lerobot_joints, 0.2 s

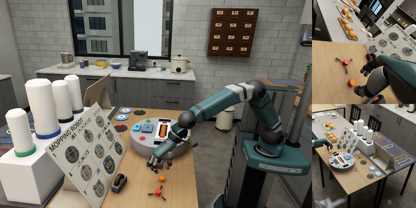R joints 57 30 83 30 0, 428 -543 924, 0 0 -100, 55 -84 0, 40, tips 15 19 124, 24 74 126, 6 74 125. Torso joints 473. Base. Camera 1104 -439 1495, -91 -18 -37, -21 98 2
{"j1.pos": 57.1, "j2.pos": 29.6, "j3.pos": 82.9, "j4.pos": 30.4, "j5.pos": -0.4, "grip.pos": 42, "thumb_x.pos": 14.9, "thumb_y.pos": 19.0, "thumb_z.pos": 124.3, "index_x.pos": 23.8, "index_y.pos": 74.3, "index_z.pos": 125.5, "middle_x.pos": 6.2, "middle_y.pos": 74.4, "middle_z.pos": 125.3, "t1.pos": 473.4, "forward.pos": 0.0, "left.pos": 0.0, "turn_left.pos": 0.0}

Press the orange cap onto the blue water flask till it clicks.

{"j1.pos": 56.8, "j2.pos": 30.3, "j3.pos": 84.3, "j4.pos": 28.4, "j5.pos": 0.0, "grip.pos": 42, "thumb_x.pos": 15.0, "thumb_y.pos": 19.0, "thumb_z.pos": 124.3, "index_x.pos": 23.8, "index_y.pos": 73.8, "index_z.pos": 125.8, "middle_x.pos": 6.2, "middle_y.pos": 74.5, "middle_z.pos": 125.2, "t1.pos": 473.4, "forward.pos": 0.0, "left.pos": 0.0, "turn_left.pos": 0.0}
